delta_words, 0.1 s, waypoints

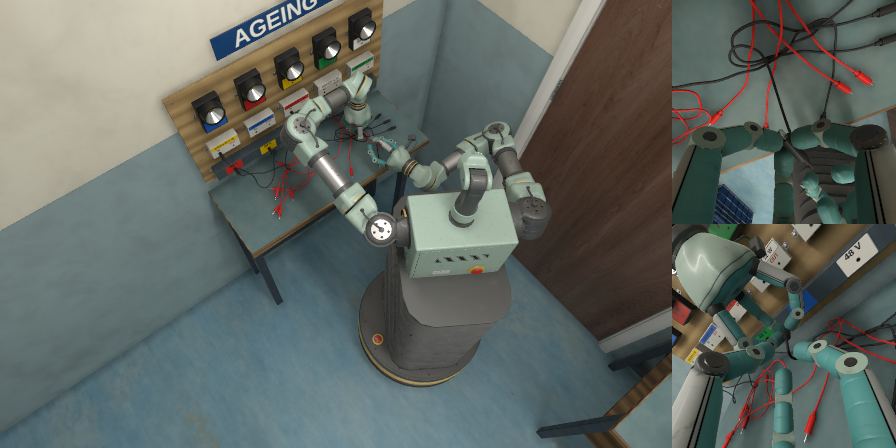R 88 1354 1008, -74 0 68, 16 97 18, 22, tips 0 -19 147, 17 10 147, -17 9 147. L 30 1361 1059, 0 100 0, 77 0 64, 8, tips 0 16 132, 9 -5 131, -9 -6 132. Base. Camera 2298, -3 89 45, 100 3 0

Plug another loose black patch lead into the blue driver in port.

R right 1 down 1 away 1 tipaway 0 open 1t500500500i499499500m500500500 L right 2 tipaway 0 close 8t500494496i498505498m501505498 B492495529
